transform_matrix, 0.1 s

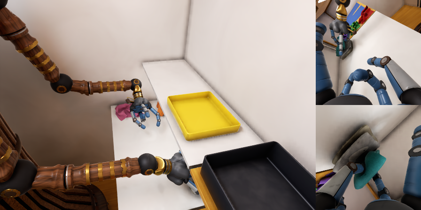R 760 -287 887, 87 -9 -49, 48 -5 87, 6, tips 0 -9 178, 146 0 158, 2 17 182, -146 0 158. L 609 66 904, -4 -87 -50, -100 5 0, 64, tips 0 9 176, 139 0 161, 0 -75 179, 26 0 113. Camera 395 -660 1615, 30 75 -59, 94 -35 3
right matrix: 0.099 0.484 0.870 0.760 0.995 -0.046 -0.088 -0.287 -0.003 0.874 -0.486 0.887; gripper: 0.006; thumb: 0.000 -0.009 0.178; index: 0.146 0.000 0.158; middle: 0.002 0.017 0.182; ring: -0.146 0.000 0.158
left matrix: -0.022 -0.999 -0.041 0.609 -0.499 0.046 -0.866 0.066 0.866 0.001 -0.499 0.904; gripper: 0.064; thumb: 0.000 0.009 0.176; index: 0.139 0.000 0.161; middle: 0.000 -0.075 0.179; ring: 0.026 0.000 0.113

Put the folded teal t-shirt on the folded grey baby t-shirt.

right matrix: 0.099 0.522 0.847 0.751 0.995 -0.051 -0.085 -0.286 -0.001 0.851 -0.525 0.875; gripper: 0.000; thumb: 0.000 -0.004 0.175; middle: 0.000 0.008 0.177; ring: -0.146 0.000 0.157
left matrix: -0.022 -0.999 -0.040 0.610 -0.499 0.046 -0.865 0.066 0.866 0.001 -0.499 0.904; index: 0.140 0.000 0.160; ring: 0.025 0.000 0.113
